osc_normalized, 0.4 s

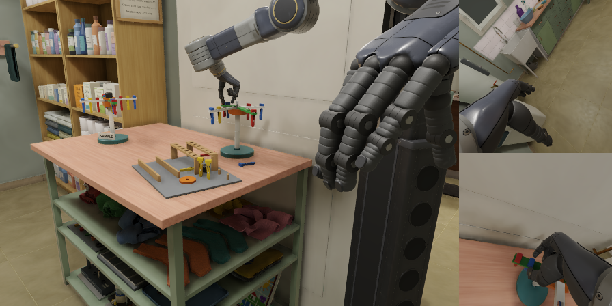R 99 -780 1021, 4 -20 -98, -99 -16 0, 15, tips 15 26 124, 16 68 126, 6 44 71, -10 42 62, -22 40 58. L 284 404 1130, 0 0 -100, -100 0 0, 96, tips 15 12 123, 21 -106 124, 4 -106 125, -13 -107 122, -28 -104 102. Base. Camera 486 626 1215, -26 -92 -28, -96 27 0

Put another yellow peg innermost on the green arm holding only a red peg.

[0.039, 0.088, 0.160, 0.014, -0.002, 0.052, 0.67, 0.000, 0.000, 0.000, 0.000, 0.000, 0.000, 0.001, -0.002, 0.012, 0.000, 0.000, 0.013, 0.000, 0.000, 0.000, -0.001, 0.001, 0.000, 0.000, 0.000, 0.000, -1.00, 0.000, 0.000, 0.000, 0.000, 0.000, 0.000, 0.000, 0.000, 0.000, 0.000, 0.000, 0.000, 0.000, 0.000, 0.000, 0.000, 0.000, 0.000]
